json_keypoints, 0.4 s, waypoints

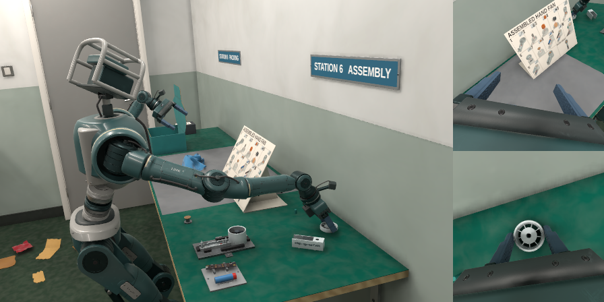R 725 -341 24, 50 -4 -87, -7 -100 0, 61. L 350 421 315, 71 -40 -58, -68 -61 -41, 110. Base. Camera 45 -1487 694, 26 93 -28, 95 -29 -7
{"right": {"points": [665.1, -336.6, 128.1, 727.6, -300.8, 24.0, 721.7, -381.2, 24.0]}, "left": {"points": [265.1, 469.3, 384.4, 306.4, 381.1, 288.8, 394.5, 460.6, 341.8]}, "base": [0.0, 0.0, 0.000]}

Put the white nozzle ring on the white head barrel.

{"right": {"points": [666.6, -336.8, 216.7, 728.8, -304.0, 112.5, 723.4, -378.4, 112.6]}, "left": {"points": [265.0, 469.3, 384.4, 306.3, 381.1, 288.9, 394.4, 460.6, 341.9]}}
